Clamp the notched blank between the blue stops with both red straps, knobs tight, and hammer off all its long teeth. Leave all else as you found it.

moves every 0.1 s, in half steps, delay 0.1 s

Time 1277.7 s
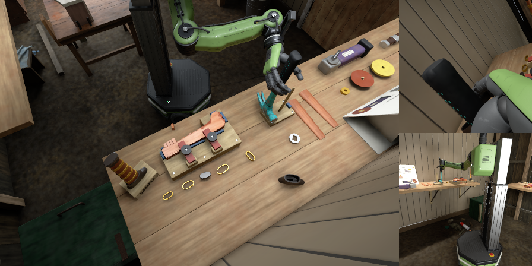C565 R575645362567534434429504430056t515511624i521582625m504582625r488583622e490639406

R498476504499502503500
R496462505499504503500
R495458503501506502500
R495458503501506502500
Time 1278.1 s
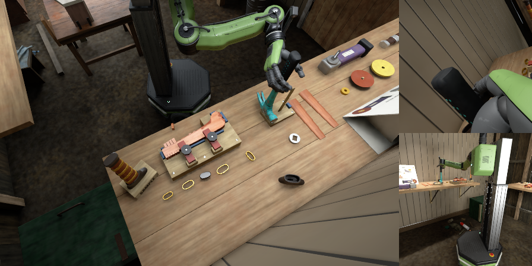C565 R574641362566535433428503431056t515511624i521582625m504582625r488583622e491638406

R495460503504504502500
R495470503
R497486502501502502500e504496499
hold
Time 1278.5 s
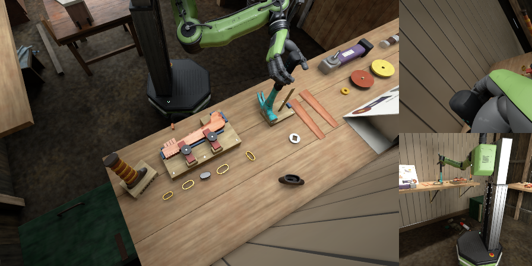C565 R573632363563537431425503433056t515511624i521582625m504582625r488583622e493636406

R500502500500500500500
hold
hold
hold
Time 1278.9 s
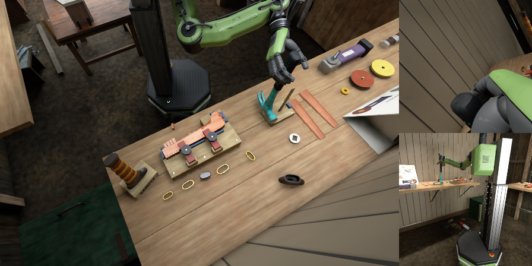C565 R573633363562537431425503434056t515511624i521582625m504582625r488583622e494637406

R500492500e500494500
R500480500e500480500
R500464500e500464500
R499450503e500456500
